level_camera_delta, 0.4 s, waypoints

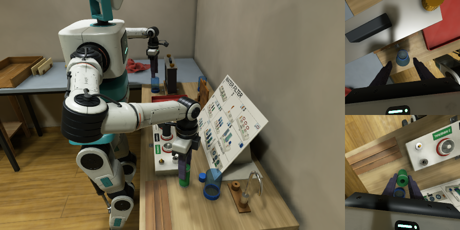R 46 579 562, 0 100 0, 40 0 92, 37. L -116 517 1374, 0 100 0, -15 0 -99, 76. Base. Camera 648, 0 52 85, 100 0 0

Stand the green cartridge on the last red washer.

R498482501500500500494 B500500500
